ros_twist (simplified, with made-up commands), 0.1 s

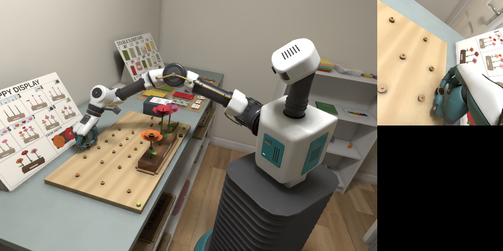R 634 -485 28, 0 0 -100, 89 45 -1, 7, tips 17 32 106, 18 62 107, 6 44 66, -10 42 59, -22 41 54. Base. Camera 767 368 618, -52 -70 -49, -84 54 11

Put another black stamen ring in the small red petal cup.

twist: {linear: {x: 0.043, y: 0.021, z: 0.220}, angular: {x: -0.41, y: 0.02, z: -0.16}}
gripper: {position: 0.004}
thumb: {thumb_x: 0.000, thumb_y: 0.000, thumb_z: 0.000}
index: {index_x: 0.000, index_y: 0.000, index_z: 0.000}
middle: {middle_x: 0.000, middle_y: 0.000, middle_z: 0.000}
ring: {ring_x: 0.000, ring_y: 0.000, ring_z: 0.000}
little: {little_x: 0.000, little_y: 0.000, little_z: 0.000}
cmd_vel: {linear: {x: 0.000, y: 0.000}, angular: {z: 0.00}}
